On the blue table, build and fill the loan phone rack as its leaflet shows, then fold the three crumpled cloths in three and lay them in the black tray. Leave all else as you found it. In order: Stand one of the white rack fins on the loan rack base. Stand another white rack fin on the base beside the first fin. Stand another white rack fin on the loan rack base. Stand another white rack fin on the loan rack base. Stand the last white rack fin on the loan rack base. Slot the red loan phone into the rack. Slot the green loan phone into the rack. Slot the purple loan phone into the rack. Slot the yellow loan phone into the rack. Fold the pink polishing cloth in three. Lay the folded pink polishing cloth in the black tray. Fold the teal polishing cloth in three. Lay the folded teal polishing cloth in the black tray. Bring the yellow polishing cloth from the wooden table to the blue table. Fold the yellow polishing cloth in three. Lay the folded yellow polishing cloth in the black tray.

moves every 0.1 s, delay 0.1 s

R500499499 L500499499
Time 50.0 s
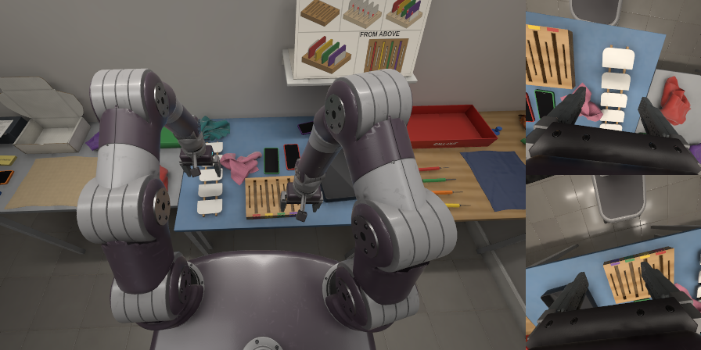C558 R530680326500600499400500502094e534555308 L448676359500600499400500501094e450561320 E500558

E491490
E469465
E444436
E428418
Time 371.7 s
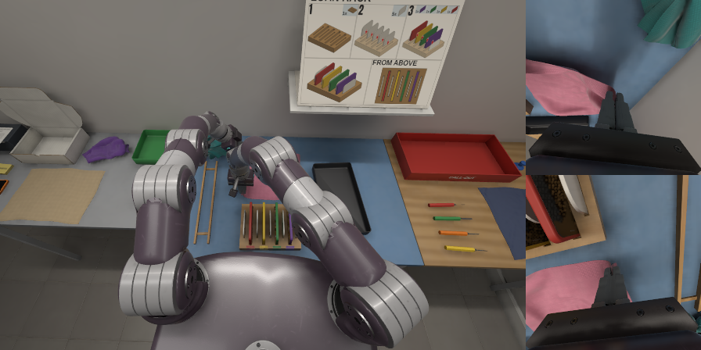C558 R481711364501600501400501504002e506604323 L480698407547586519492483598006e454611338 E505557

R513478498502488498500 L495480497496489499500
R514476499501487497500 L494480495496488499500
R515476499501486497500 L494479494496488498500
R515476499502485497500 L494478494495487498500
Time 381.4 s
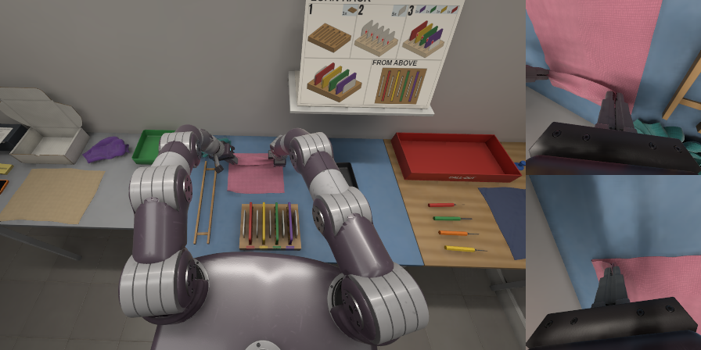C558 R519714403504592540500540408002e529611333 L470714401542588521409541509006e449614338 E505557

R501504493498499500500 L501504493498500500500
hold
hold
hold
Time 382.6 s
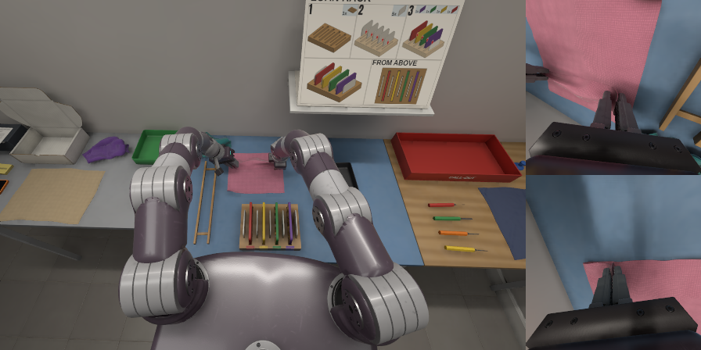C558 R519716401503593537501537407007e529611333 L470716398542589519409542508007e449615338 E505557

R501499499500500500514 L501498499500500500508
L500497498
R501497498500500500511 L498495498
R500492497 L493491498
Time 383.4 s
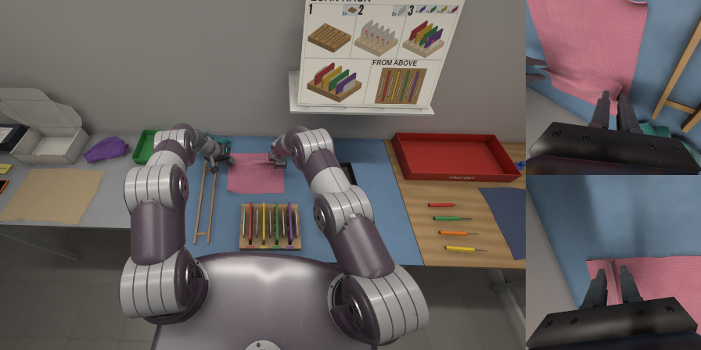C558 R519712399503593537501537407025e529606333 L466711398542589519409542508018e446610338 E505557

R501488490497500500503 L499492492501513504500
R502492487495500500500 L502494490501516505500
R503496485493500500500 L503494489502517506504
R503497484493500500500 L503494488502517506500
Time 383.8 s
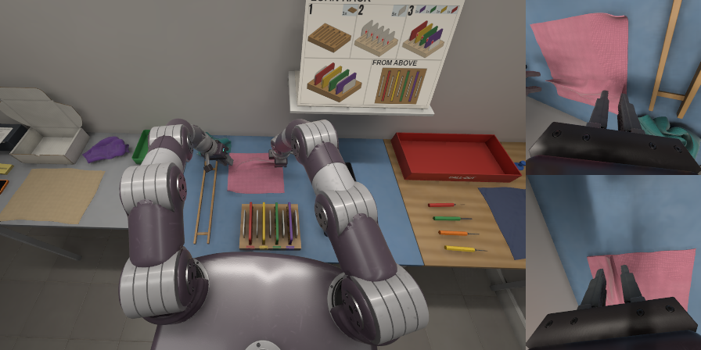C558 R519707396503594533501533406028e529599332 L464708395540591513410537524021e446606337 E505557

R502497484493500501503 L503495488502517506503
R501498484493500501500 L503495488502517506500
R502498484493500501500 L503495489502517506500
R502497484493500500500 L503495489502516506500
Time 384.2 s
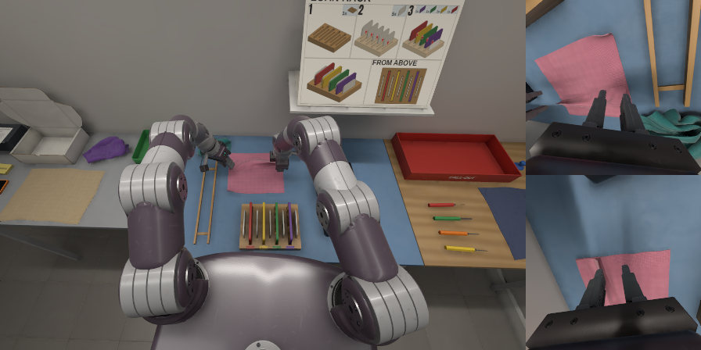C558 R520706389502597523501523403031e529596332 L465706390535594507417527548028e449602337 E505557

R502497485493500500500 L503495489502516506504
R501498485493500501500 L502495489502517506500
R501499485494500501503 L502494490502517506500
R501501486495500500500 L502495490501517506500
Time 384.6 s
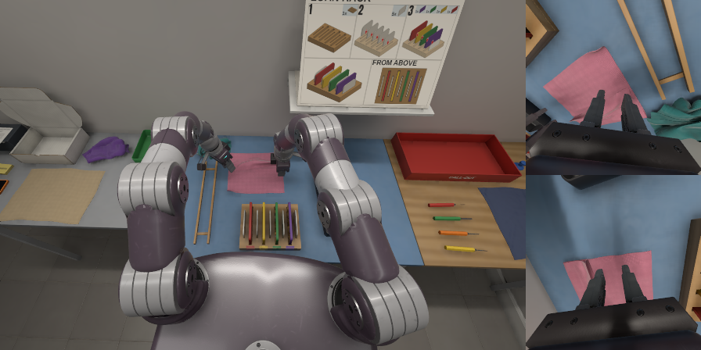C558 R520705383501599513500513401031e530594332 L466704386527596502430519569032e452598336 E505557

R500502487496500500500 L502496489501517506500
R499503487496500501500 L502499488502517505500
R499503487496500501500 L502502488502517505503
R500503487496500500500 L501503488502516506500
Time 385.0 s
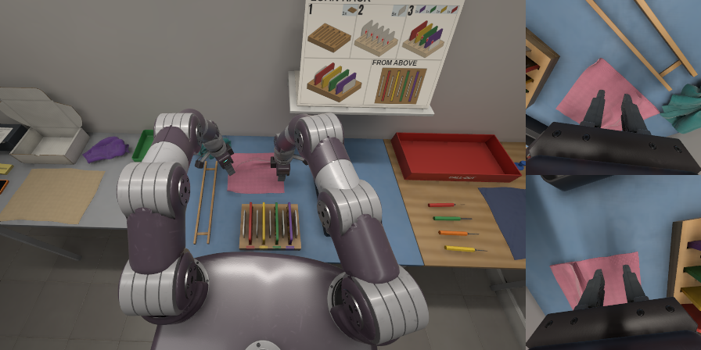C558 R520706377501600506500506400034e529594331 L466703382519598499449511585032e455595335 E505557

R500502487497500500500 L501503487502516506500
R500502489497500500500 L501503488502517506500
R500501492 L501504488502517506500
R500500495499500500500 L501504488502517506500
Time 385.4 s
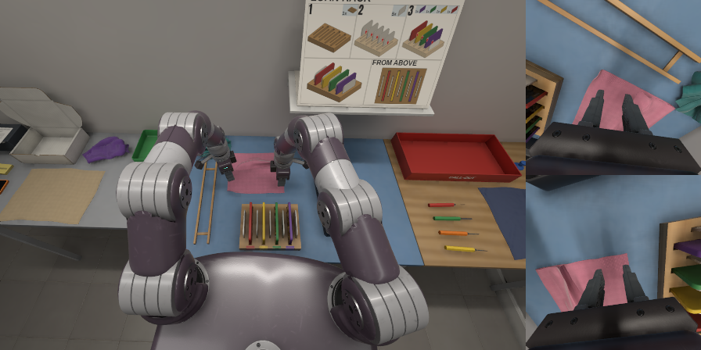C558 R519707372500600501500501400034e529594331 L466705377510599498472505596035e458593333 E505557

L501504488502516506500
L501502490502513505500
L501501492501510503500
L501500496501505502500
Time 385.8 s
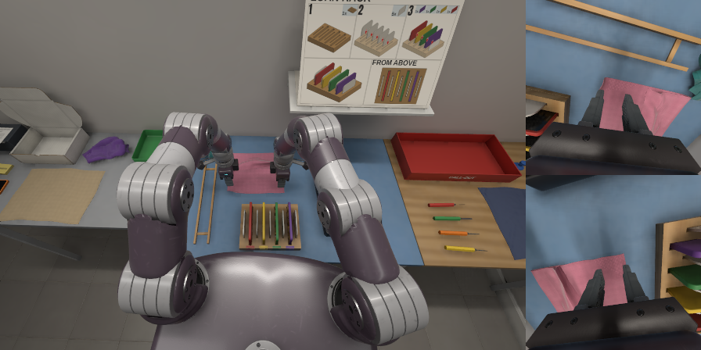C558 R519708371501600500500500400034e529594331 L466707372502600500495500600035e461592331 E505557

hold
L500499499500500500500
hold
hold
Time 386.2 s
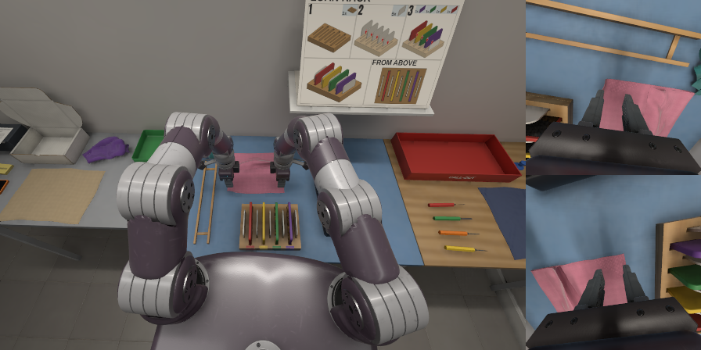C558 R519708371501600500500500400034e529594331 L467707371500600500500500600035e462592331 E505557

R501504499 L499504496500500500496
R502510499500500500497 L497509492500500500490
R503514499 L495513489
R503516499 L494515488
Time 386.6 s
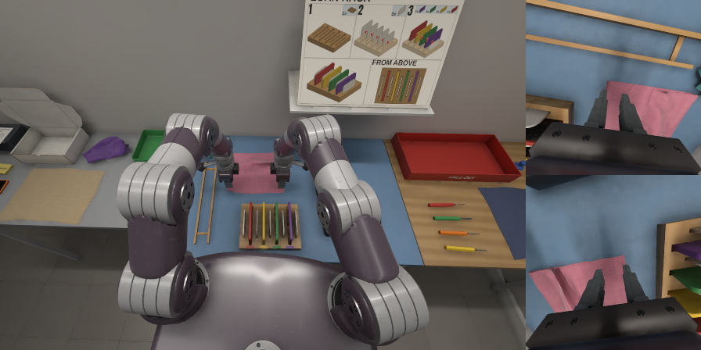C558 R520710371501600499500499400031e529596332 L466709370500600500500500600025e462593331 E505557

R502516499 L495516492
R501514499 L498515496
R501510499 L500512498
R501507499 L500508498
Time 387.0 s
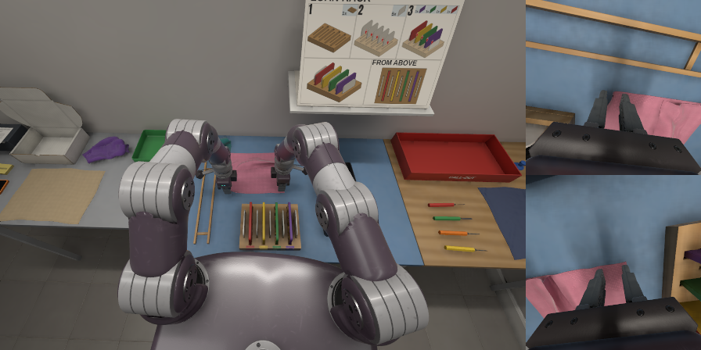C558 R520717371501600499500499400031e529602333 L464716367500600500500500600025e461598332 E505557

R500503499 L500504499
R500500499
hold
hold
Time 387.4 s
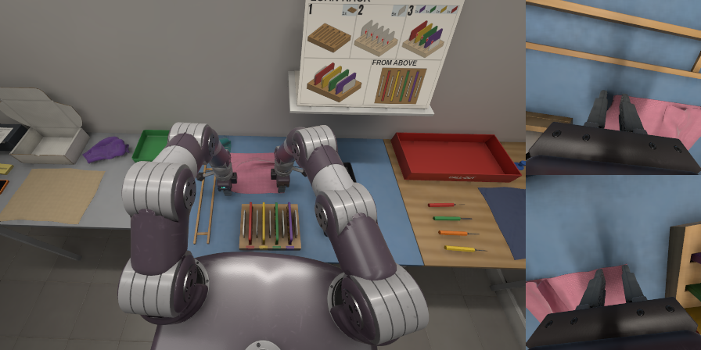C558 R520719371501600500500500400031e529604333 L464719367500600500500500600025e461600332 E505557

L501499499
R500501499 L501500499
R500502499 L500501499
L500502499
R501502499
hold
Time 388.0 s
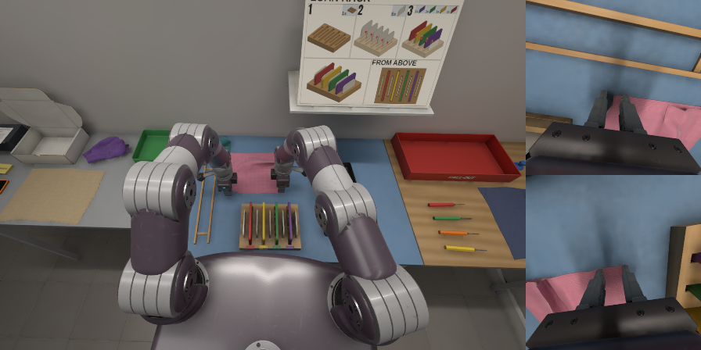C558 R520719372501600500500500400031e529605333 L464720367500600500500500600025e461601333 E505557

hold
R500502498500500500490 L501499499500500500492
hold
hold
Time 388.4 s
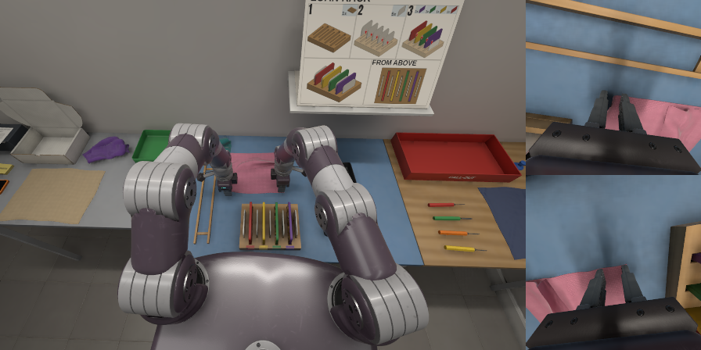C558 R520719372500600500500500400021e529605333 L464720367500600500500500600016e461601333 E505557

R501502499 L500500499
L500501499
L500502500
hold
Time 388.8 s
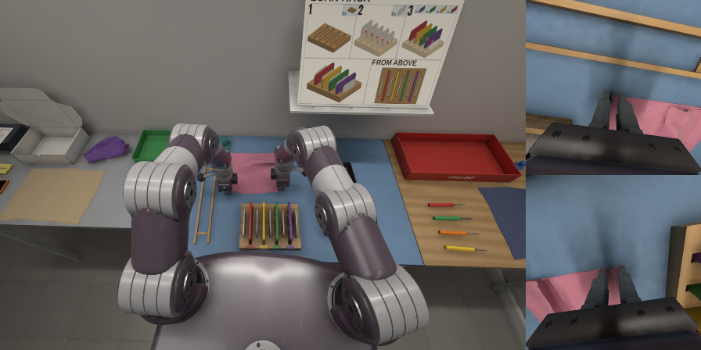C558 R520719372500600500500500400021e529605333 L464720367500600500500500600017e461601333 E505557

L500502499
hold
L500501499
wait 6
L500502499
hold
L500501499
hold
hold
hold
hold
L500502499
hold
L500501499
hold
hold
hold
L500502499
hold
L500501499
hold
R501503498
hold
R501502498 L500502499
hold
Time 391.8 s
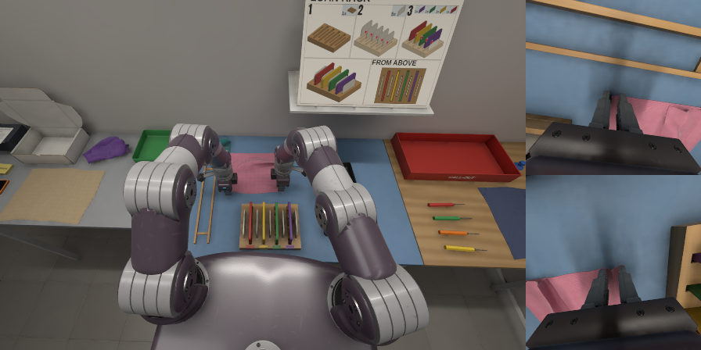C558 R520719372500600500500500400021e529605333 L464720367500600500500500600017e461601333 E505557

L500501499
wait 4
L500502499
R501503498
L500501499
hold
R501502498
hold
L500502499
hold
R501503498500500500490 L500501499500500500493
hold
R501502498
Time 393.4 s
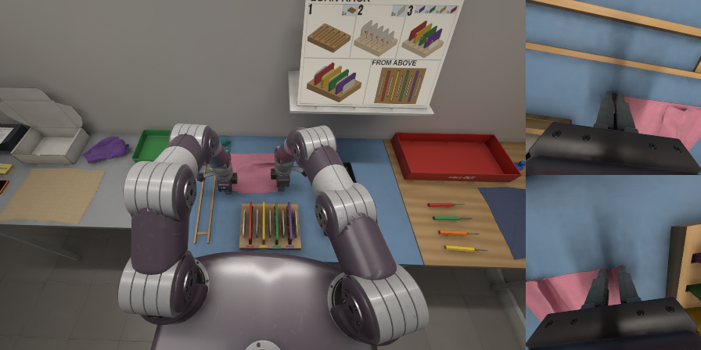C558 R520719372500600500501500400012e529605333 L464720367501600501500499600009e461601333 E505557

R501502499500501500497
hold
R501502498500500500503
L500502499
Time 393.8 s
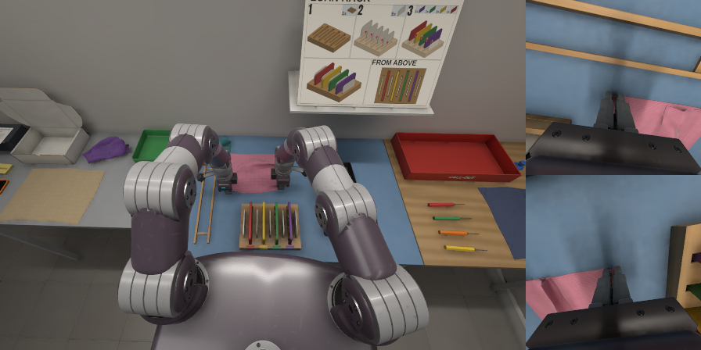C558 R520719372500600500500500400007e529605333 L464720367501600501500499600009e461601333 E505557

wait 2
R500503499
L500501499
R501502498
hold
L500502499
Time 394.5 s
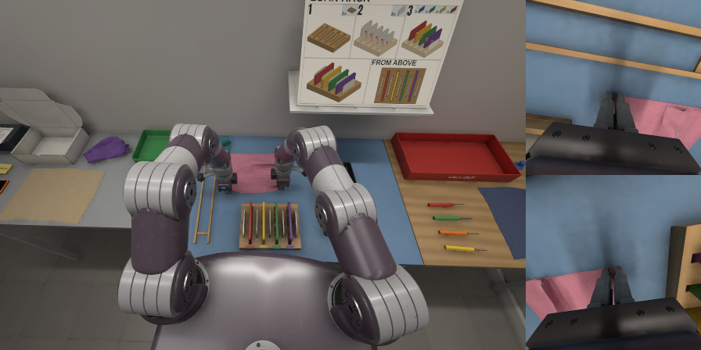C558 R520719372500600500500500400010e529605333 L464720367500600501500499600008e461601333 E505557

hold
hold
R500503498500500500495 L500501499500500501495
R500503498500500500495
R501502498
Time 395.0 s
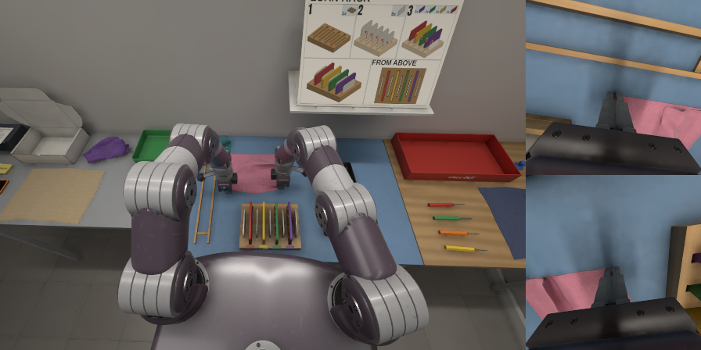C558 R520719372500600500500500400003e529605333 L464720367500600501500499600002e461601333 E505557

hold
L500502498
hold
hold
L500501499499500500500
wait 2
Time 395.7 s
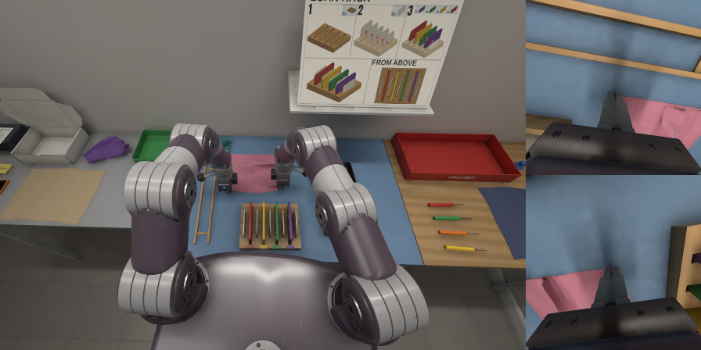C558 R520719372500600500500500400003e529605333 L464720367500600500500500600002e461601333 E505557

L501502498
hold
hold
L500501499
hold
hold
L500502499
hold
hold
hold
R501503498 L500501499
hold
hold
R501502498
L500502499
hold
hold
L500501499
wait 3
L500502499
hold
hold
L500501499
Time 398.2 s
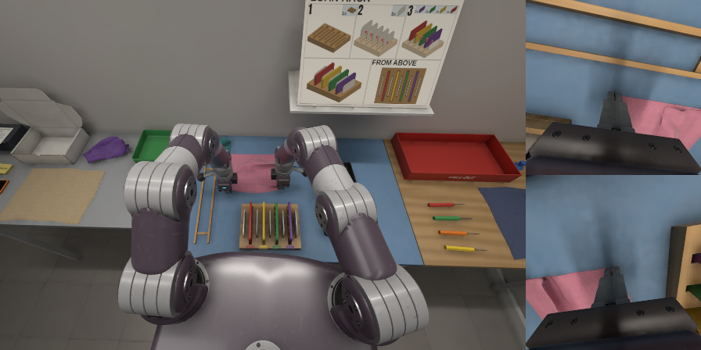C558 R520719372500600500500500400003e529605333 L464720367500600500500500600002e461601333 E505557

R500503498
hold
R501502498 L500502499
hold
hold
hold
L500501499
hold
hold
hold
L500502499
hold
hold
L500501499
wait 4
L500501498
R500500497 L500498497
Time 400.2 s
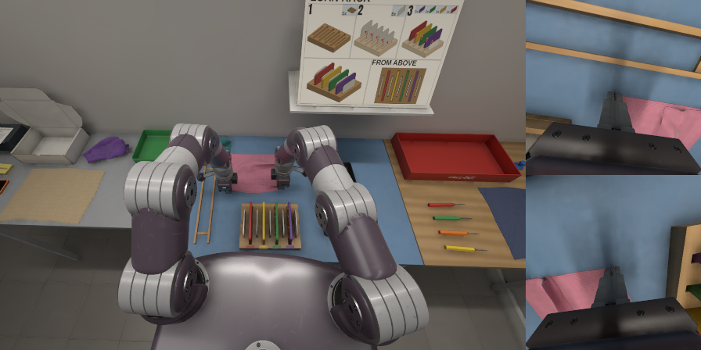C558 R520719372500600500500500400003e529604333 L464720367500600500500500600002e461601333 E505557

R500496494 L500495495
R499491492 L500490493
R499487490 L499486491
R499486489 L499484490
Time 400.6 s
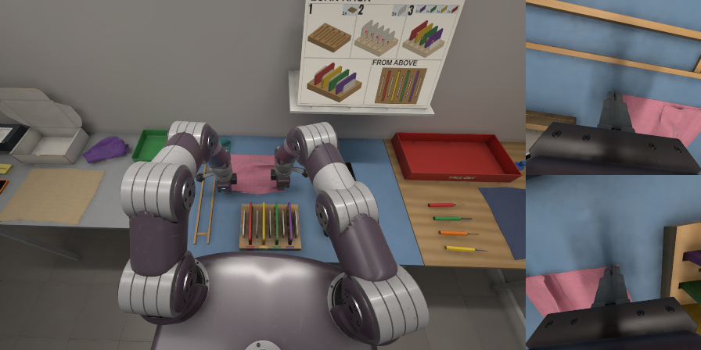C558 R520717369500600500500500400003e529602332 L464717364500600500500500600002e461598331 E505557

R498486489 L499485489
R498487488 L499487489
R498488487 L498488488
R498489486 L498488486
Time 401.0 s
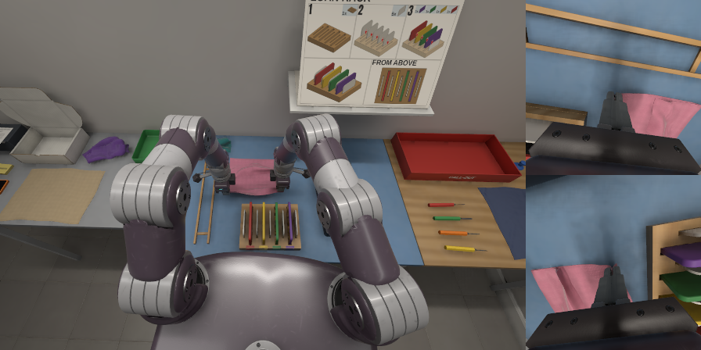C558 R519711364500600500500500400003e528594331 L463711361500600500500500600002e460591329 E505557

R498489485 L498488485
R498489485 L498488485
R497490485 L498488486
R498490486 L498489488
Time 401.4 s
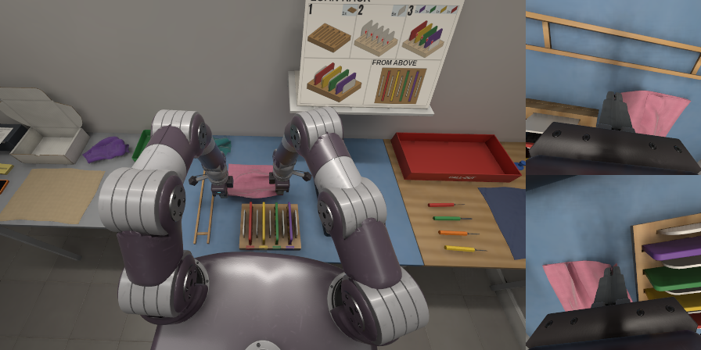C558 R518707359500600500500500400003e527587329 L462706355500600500500500600002e460585326 E505557

R499491490 L499490491
R499494498 L500491500
R500497506 L501492510
R501498511 L501493517
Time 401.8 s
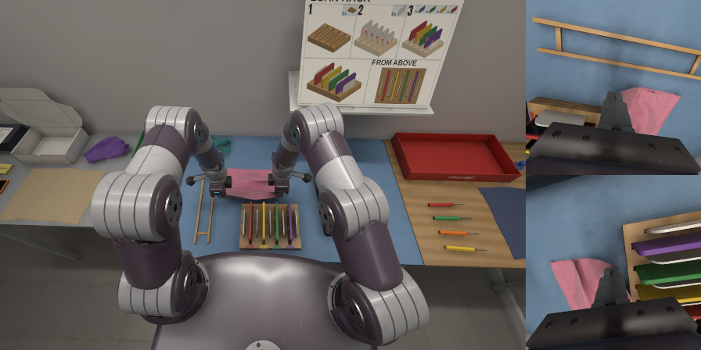C558 R517704356500600500500500400003e526583327 L461702354500600500500500600002e459581324 E505557

R502499512 L502494518
R502499513 L502494518
R502500513 L502496518
R501503512500500500500 L502501519
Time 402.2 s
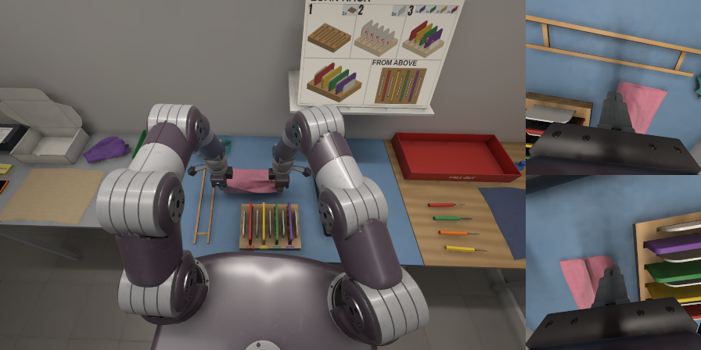C558 R518704362500600500500500400003e527585328 L462700362500600500500500600002e459581326 E505557

R501505513 L502506520
R501507514 L501509520
R501507514 L501510520
R501507513 L501510521
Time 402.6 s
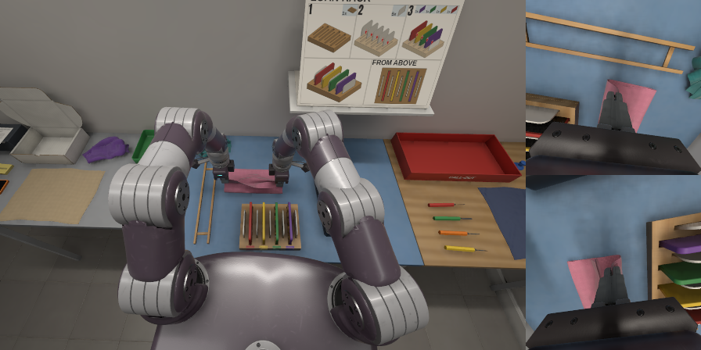C558 R518706368500600499500499400003e528591330 L462703371500600499500501600002e460587330 E505557

R501507512 L501509519
R501506510 L501507515
R500504507 L501505510
R500501504 L501502505
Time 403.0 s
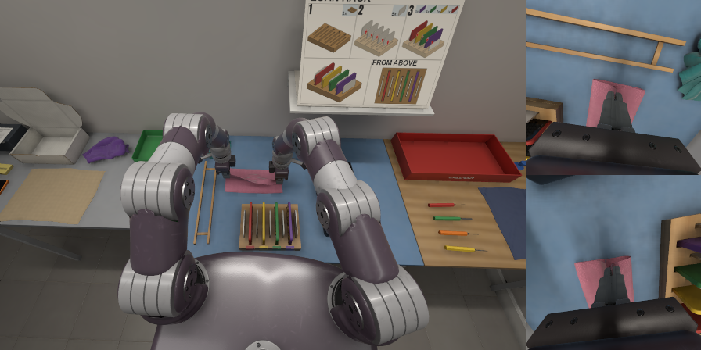C558 R518710373500600499500499400003e529597331 L463707378500600499500501600002e460595334 E505557

hold
hold
hold
hold
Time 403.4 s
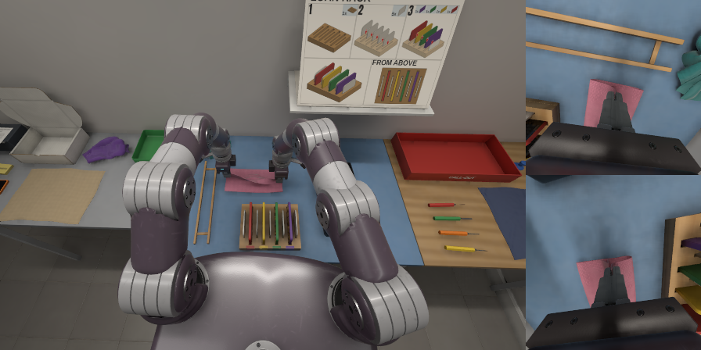C558 R518710374500600500500500400003e529598332 L463708379500600500500500600002e460596334 E505557

R500500497 L500499497 B502500500
R500500493 L500499494 B505500500
R500499491 L500499491 B508500500
R501499489 L501500489 B510500501
R501499487 L501500487 B512500501
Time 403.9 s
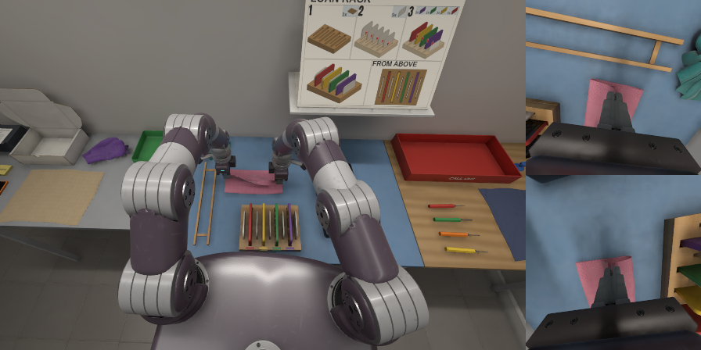C558 R518710372500600500500500400003e528597332 L463707378500600500500500600002e460595334 E505557

R500500486 L500499486 B514500501
R500499486 L500499486 B514500500
R500499486 L500499488 B512500500
R500499489 L500499489 B510500500
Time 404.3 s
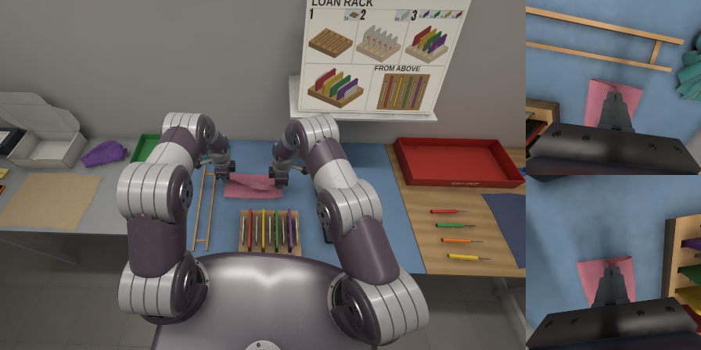C558 R518710367500600500500500400003e527594330 L463708372500600500500500600002e460592332 E505557

R500499491 L500498490 B508500501
R500499494 L500499494 B505500501
R500499497 L500499497
hold
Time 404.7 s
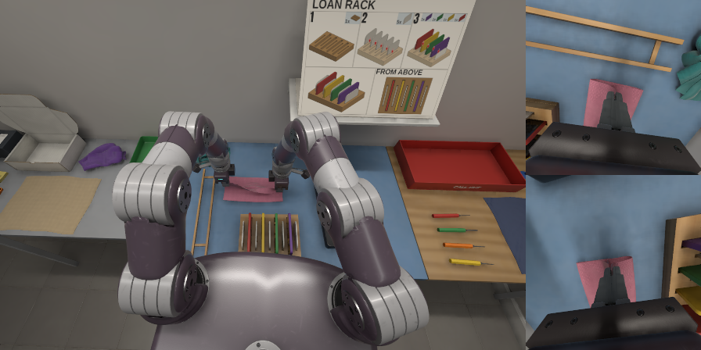C558 R518710363500600500500500400003e527592330 L462708368500600500500500600002e460591330 E505557

hold
hold
hold
R501500503500501500500 L500502504500501500500
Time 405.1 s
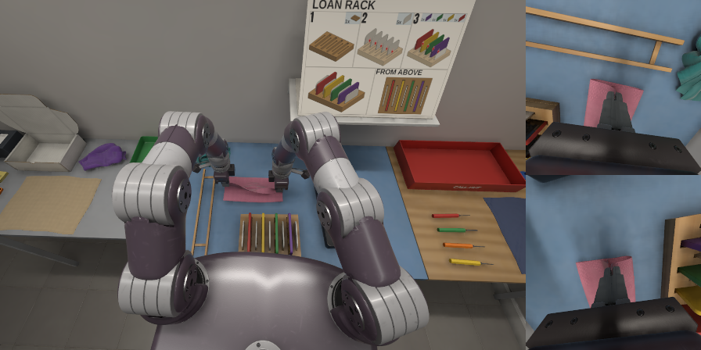C558 R518710363500600500500500400003e527592330 L462707369500600500500500600002e460591331 E505557

R501501506500502500500 L500504509500502500500
R502503509500502500500 L500506512500502500500
R502503510501502500500 L500507513500502500500
R502503510501502500500 L500507513500502500500
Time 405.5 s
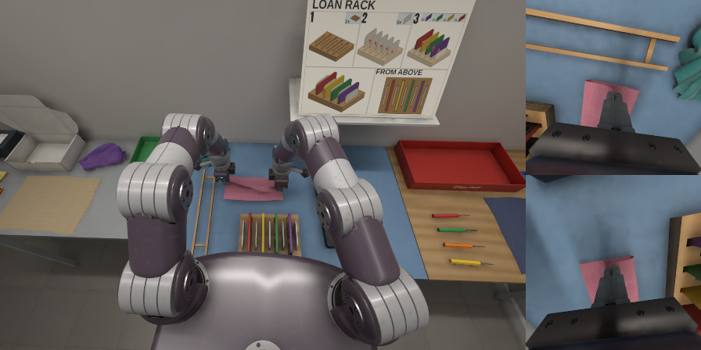C558 R518711366500600499498499400003e527594331 L462710372500600500502500600002e460594333 E505557

R502504509501502500500 L500507511501502500500
R502505508 L500507509
R501505507 L500507509
R501504506 L501506507
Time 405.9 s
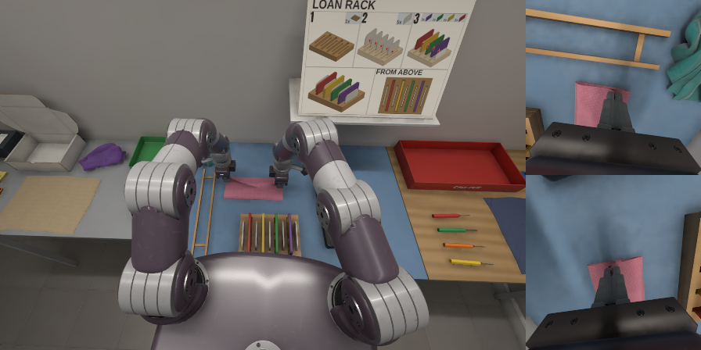C558 R519713370500600500495500400003e528598332 L462713378500600500505500600002e459600335 E505557

R501503505500500500509 L501505506500500500510
R501501503
L500500500
hold
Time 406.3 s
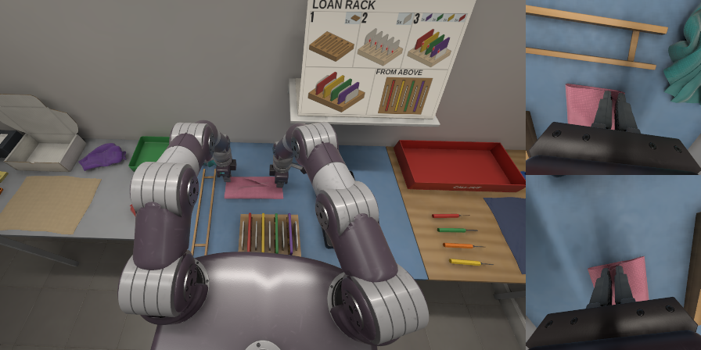C558 R519715373500600500496500400012e529601332 L462716380500600499505501600012e459604336 E505557

R500499499501500500507 L500499499501500500505
R500499502502500500500 L501499501
R501499506503500500510 L501499502500500500507
R501499509505500500500 L501499503
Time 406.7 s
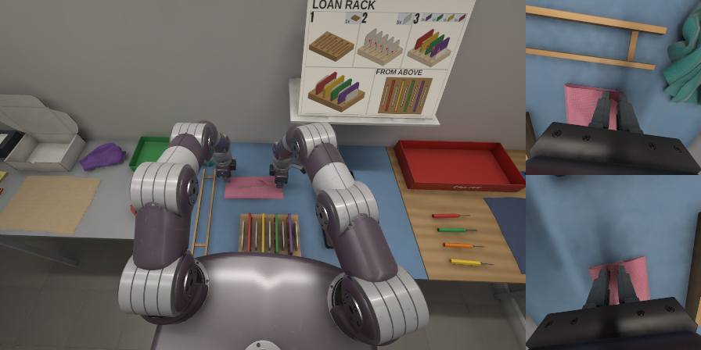C558 R519715373501600501495501400019e529601332 L462716381500600500505500600017e459604336 E505557

R501498510506500500510 L500499503500500500507
R501498510506500500500 L500499503
R501498511506500500507 L501498503500500500505
R501498510506500499500 L501498503
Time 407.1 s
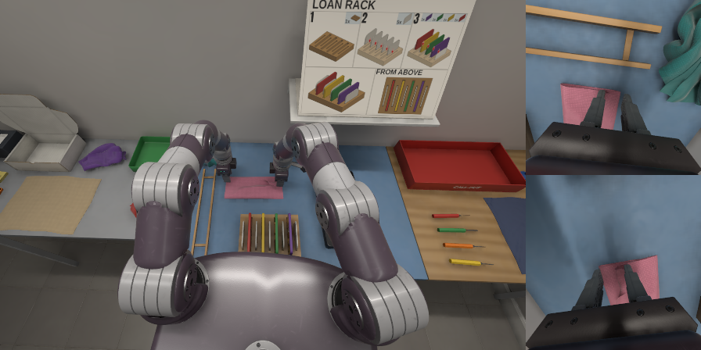C558 R519715378501600509496509401039e529601332 L462716382500600500505500600031e459605337 E505557

R501498507505500499500 L501499503
R501499503
R501499500
hold
